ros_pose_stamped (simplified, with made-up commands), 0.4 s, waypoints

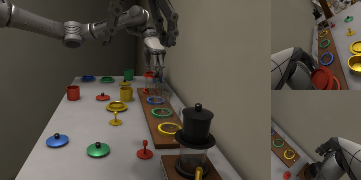R 685 -120 296, 0 0 -100, 94 34 0, 104, tips 9 -10 133, 25 112 135, 7 113 135, -11 113 131. L 732 361 112, 0 0 -100, -50 87 0, 53, tips 13 -14 134, 26 -83 135, 7 -84 135, -11 -47 60. Camera 704 -569 344, -4 95 -32, 100 5 2
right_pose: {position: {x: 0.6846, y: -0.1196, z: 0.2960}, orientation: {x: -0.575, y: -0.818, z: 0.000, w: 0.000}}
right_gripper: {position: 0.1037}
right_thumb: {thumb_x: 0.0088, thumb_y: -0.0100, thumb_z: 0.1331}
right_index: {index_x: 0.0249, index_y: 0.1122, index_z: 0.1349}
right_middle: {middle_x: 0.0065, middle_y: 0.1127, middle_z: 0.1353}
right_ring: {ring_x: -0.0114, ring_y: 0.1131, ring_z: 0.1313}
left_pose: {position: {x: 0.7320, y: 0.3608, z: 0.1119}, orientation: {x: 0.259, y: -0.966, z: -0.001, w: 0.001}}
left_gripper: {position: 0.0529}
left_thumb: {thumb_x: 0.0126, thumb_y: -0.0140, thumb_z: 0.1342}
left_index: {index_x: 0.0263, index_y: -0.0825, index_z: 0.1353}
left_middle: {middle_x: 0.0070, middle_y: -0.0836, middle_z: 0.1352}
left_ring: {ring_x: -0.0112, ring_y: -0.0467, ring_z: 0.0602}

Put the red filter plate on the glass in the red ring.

right_pose: {position: {x: 0.6847, y: -0.1200, z: 0.2959}, orientation: {x: -0.575, y: -0.818, z: 0.000, w: 0.000}}
left_pose: {position: {x: 0.7302, y: 0.3603, z: 0.1105}, orientation: {x: 0.259, y: -0.966, z: -0.002, w: 0.001}}
left_gripper: {position: 0.0379}
left_thumb: {thumb_x: 0.0126, thumb_y: -0.0269, thumb_z: 0.1324}
left_index: {index_x: 0.0250, index_y: -0.0760, index_z: 0.1348}
left_middle: {middle_x: 0.0066, middle_y: -0.0772, middle_z: 0.1333}
left_ring: {ring_x: -0.0112, ring_y: -0.0465, ring_z: 0.0602}
